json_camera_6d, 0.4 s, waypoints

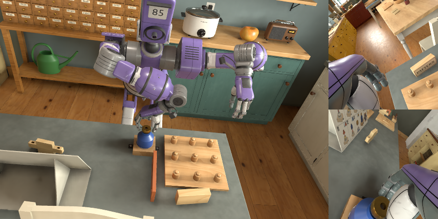R -76 82 1103, -14 77 62, -97 -22 6, 45, tips 15 16 124, 24 77 125, 6 77 125, -10 40 66. L 274 3 993, -14 77 62, -12 -64 76, 46, tips 15 -16 125, 24 -77 126, 7 -77 126, -10 -40 66. Base. Camera 888, 14 -77 -62
{"right": {"position": [-0.076, 0.082, 1.103], "rotation": [-0.181, 0.601, -0.779, -0.974, -0.219, 0.057], "gripper": 0.045, "thumb": [0.015, 0.016, 0.124], "index": [0.024, 0.077, 0.125], "middle": [0.006, 0.077, 0.125], "ring": [-0.010, 0.040, 0.066]}, "left": {"position": [0.274, 0.003, 0.993], "rotation": [-0.983, -0.033, -0.183, -0.120, -0.639, 0.760], "gripper": 0.046, "thumb": [0.015, -0.016, 0.125], "index": [0.024, -0.077, 0.126], "middle": [0.007, -0.077, 0.126], "ring": [-0.010, -0.040, 0.066]}, "base": [0.000, 0.000, 0.000]}

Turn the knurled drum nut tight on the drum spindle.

{"right": {"position": [-0.076, 0.081, 1.104], "rotation": [0.608, 0.567, -0.556, -0.782, 0.303, -0.545], "gripper": 0.046, "thumb": [0.016, 0.016, 0.124], "index": [0.024, 0.077, 0.125], "middle": [0.006, 0.077, 0.125], "ring": [-0.010, 0.040, 0.066]}, "left": {"position": [0.274, 0.003, 0.993], "rotation": [-0.983, -0.033, -0.183, -0.120, -0.639, 0.760], "gripper": 0.046, "thumb": [0.015, -0.016, 0.125], "index": [0.024, -0.077, 0.126], "middle": [0.007, -0.077, 0.126], "ring": [-0.010, -0.040, 0.065]}, "base": [0.000, 0.000, 0.000]}
